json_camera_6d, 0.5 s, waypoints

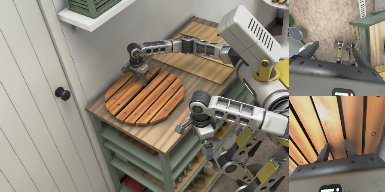R -21 -76 2003, 14 73 67, -79 -32 52, 47. L 206 171 1322, 14 72 67, -26 -63 73, 110. Base. Camera 1349, -14 -72 -68
{"right": {"position": [-0.021, -0.076, 2.003], "rotation": [-0.591, 0.606, -0.533, -0.794, -0.319, 0.518], "gripper": 0.047}, "left": {"position": [0.206, 0.171, 1.322], "rotation": [-0.955, 0.280, -0.101, -0.262, -0.630, 0.731], "gripper": 0.110}, "base": [0.000, 0.000, 0.000]}

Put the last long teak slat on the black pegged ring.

{"right": {"position": [-0.019, -0.070, 2.008], "rotation": [-0.593, 0.605, -0.532, -0.793, -0.324, 0.516], "gripper": 0.062}, "left": {"position": [0.206, 0.171, 1.322], "rotation": [-0.955, 0.279, -0.101, -0.262, -0.630, 0.731], "gripper": 0.110}, "base": [0.000, 0.000, 0.000]}
